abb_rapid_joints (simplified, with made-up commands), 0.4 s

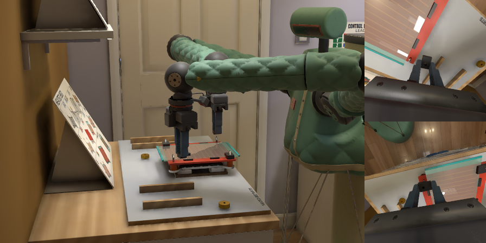R joints 108 -1 -90 99 -73 87 -82, 548 304 111, -1 0 -100, -2 100 0, 31. L joints -37 114 40 106 108 -85 48, 694 512 105, 0 0 -100, -31 95 0, 21. Torso joints 486. Base. Camera 871 1804 501, -13 -96 -23, -99 14 -1
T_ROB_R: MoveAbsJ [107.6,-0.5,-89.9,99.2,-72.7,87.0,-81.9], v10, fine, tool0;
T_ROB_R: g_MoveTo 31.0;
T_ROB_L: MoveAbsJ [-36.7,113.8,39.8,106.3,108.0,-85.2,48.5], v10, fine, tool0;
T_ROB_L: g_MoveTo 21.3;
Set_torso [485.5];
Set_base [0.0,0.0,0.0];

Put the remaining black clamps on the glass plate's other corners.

T_ROB_R: MoveAbsJ [107.6,-0.5,-89.9,99.3,-72.7,86.9,-81.7], v10, fine, tool0;
T_ROB_R: g_MoveTo 0.8;
T_ROB_L: MoveAbsJ [-34.6,116.4,37.2,105.7,110.5,-83.8,85.1], v40, fine, tool0;
T_ROB_L: g_MoveTo 0.2;
